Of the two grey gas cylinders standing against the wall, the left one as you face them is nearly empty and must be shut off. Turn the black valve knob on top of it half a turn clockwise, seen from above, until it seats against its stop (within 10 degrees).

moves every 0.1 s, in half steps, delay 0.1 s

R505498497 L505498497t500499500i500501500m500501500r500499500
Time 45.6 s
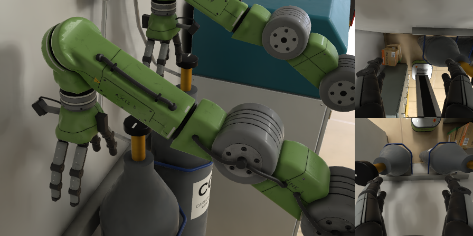C534 R494631497500600500466500406126t518426647i518574647m482574647r482426647e564593472 L461637404500600500534500594126t518574647i518426647m482426647r482574647e530600379

L507498501500494500500t500494500i500506500m500506500r500494500
L510496506501484502500t500488500i500512500m500512500r500488500
R506500499 L514492515501464502500t500489500i500511500m500511500r500489500
L520488526502440499500t500491500i500511500m500511500r500489500
L523486538501422497500t500494500i500511500m500511500r500489500
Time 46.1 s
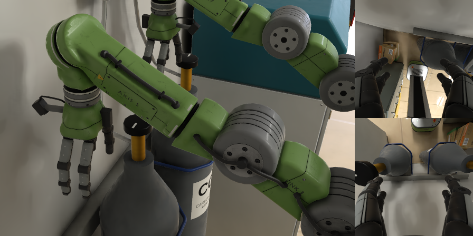C534 R495631497500600500466500406126t518426647i518574647m482574647r482426647e564593472 L463636407500600501508499600104t518560647i518440647m482440647r482560647e531601381

L527484545503408496500t500495500i500511500m500511500r500489500
L529480546503400496500t500495500i500504500m500504500r500496500
L529482546500398496500t500493500i500504500m500504500r500496500
L529482544500398496500t500496500i500501500m500501500r500499500
L529482544500400496500t500494500i500516499m500516499r500484499
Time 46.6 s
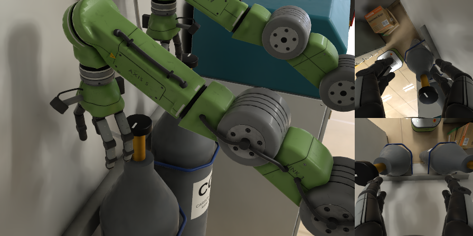C534 R495631497500600500466500406126t518426647i518574647m482574647r482426647e564593472 L469632419502600502433500574086t518552647i518449647m482449647r482551647e533597385

L529482544500400496500t500501500i500502500m500502500r500498500
L529486546498398496500t500499500i500503500m500503500r500497500
L529488541498398496500t500499500i500495500m500495500r500505500
L529488541497398499500i500497500m500497500r500503500
L529492539496398500500
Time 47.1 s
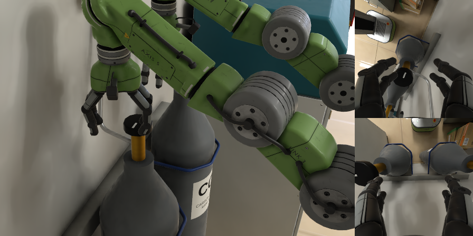C534 R495631497500600500466500406126t518426647i518574647m482574647r482426647e564593472 L476628432502600502402503480079t518549647i518454647m482454647r482546647e537593393

L526494538496398500500
L523494533498408501500
L520496526498424501500
L514500515498446501500
L511498508498466501500
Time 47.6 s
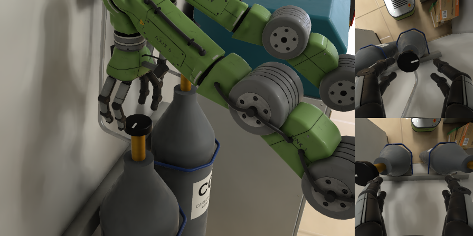C534 R495631497500600500466500406126t518426647i518574647m482574647r482426647e564593472 L480627441501600500443500418080t518548647i518453647m482453647r482547647e539592399

L508498503500482500500
hold
hold
hold
hold
L507508496t500496500i500503500m500503500r500497500
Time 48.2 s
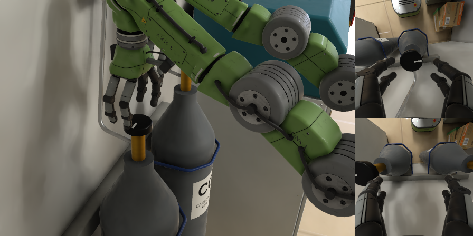C534 R495631497500600500466500406126t518426647i518574647m482574647r482426647e564593472 L481627442501600500450500414080t518548647i518453647m482453647r482547647e539592399

L508518498t500495500i500505500m500505500r500495500
L509528500t500495500
L509534500i500505500m500505500r500495500
L509536500t500496500i500505500m500505500r500495500
L508530498t500496500i500505500m500505500r500495500
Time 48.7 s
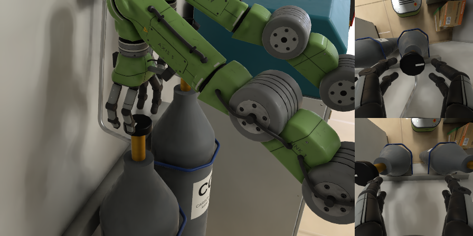C534 R495631497500600500466500406126t518426647i518574647m482574647r482426647e564593472 L481632443501600500450500414069t518543647i518457647m482457647r482543647e540597399

L507522496t500496500i500505500m500505500r500495500
L507514496t500495500i500505500m500505500r500495500
L504506496t500495500i500505500m500505500r500495500
Lt500495500i500505500m500505500r500495500
Lt500494500i500501500m500505500r500495500
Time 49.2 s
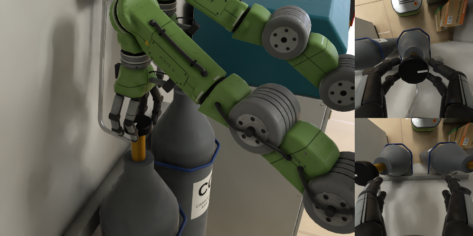C534 R495631497500600500466500406126t518426647i518574647m482574647r482426647e564593472 L482638443501600500449500414054t518535647i518465647m482465647r482534647e540603400

Lt500494500m500500499r500495500
Lt500493498i500510498m500510498r500491498
Lt500481494i500530491m500530491r500473491
Lt500469488i500546480m500546480r500458481
Lt500466486i500549477m500549477r500455478
Lm500547477r500455478
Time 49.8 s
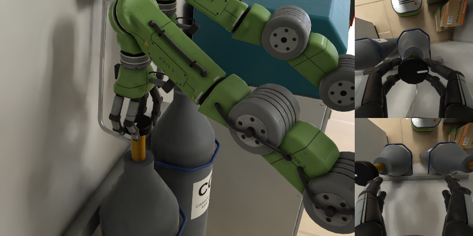C534 R495631497500600500466500406126t518426647i518574647m482574647r482426647e564593472 L482638443501600500449500414047t519531646i518468646m482469646r482530646e540603400

L504498496
hold
hold
L506496495
L507496492
L509496491
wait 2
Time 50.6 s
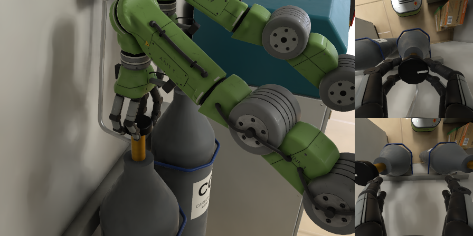C534 R494631497500600500467500406126t518426647i518574647m482574647r482426647e564593472 L482638443500600500449500414046t519530646i518468646m482469646r482530646e541603399

L508496494500514500500
L508496494500530500500
L508496494498552501500
L508496494500572500500
L507496492500590500500
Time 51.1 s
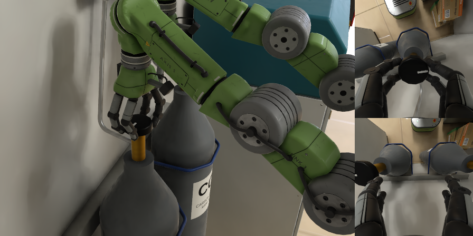C534 R494631497500600500467500406126t518426647i518574647m482574647r482426647e564593472 L482638443500600500433500426046t520530646i518468646m482469646r482530646e541602399

L507496492500600500500e500490500
L507496492498606501500e498500501
L507496492500608500500e498500501
L507496492500610500500e498498501
L507496492500610500500e498498501
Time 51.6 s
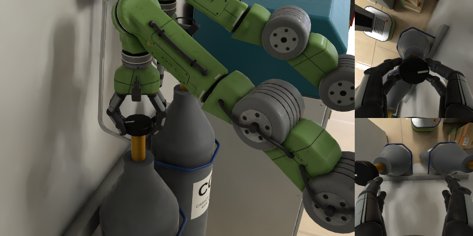C534 R494631497500600500467500406126t518426647i518574647m482574647r482426647e564593472 L482638443500600500401500517046t520531646i518469646m482470646r482530646e542600399

L507496492500610500500e498500501
L505496493500610500500e498500501
L505496493500610500500i500545478m500544478r500454477e498500501
L505496493500610500500e497500499
L505496493500604500500e497500499
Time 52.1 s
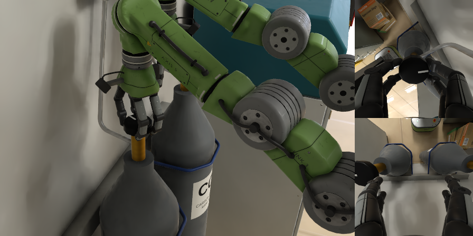C534 R494631497500600500467500406126t518426647i518574647m482574647r482426647e564593472 L483638443500600500461500592046t520531646i518469646m482470646r482530646e542600399

R504498496 L505496493501596502500e497498499
L505496493500582500500e497500499
L505496493500568500500e497498499
L505496493500554500500e499494498
L506496495500544500500e497496499
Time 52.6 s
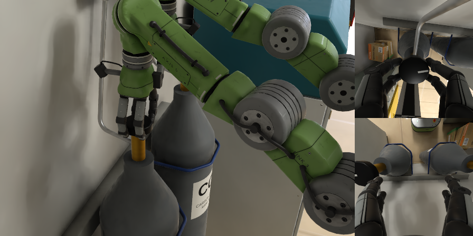C534 R495631497500600500466500406126t518426647i518574647m482574647r482426647e564593472 L483638443500600500535500594046t520531646i518468646m482470646r482530646e542600399

L506496495500532500500e496500502
L506496495500522500500
L506496495500512500500
L506496495500506500500
hold
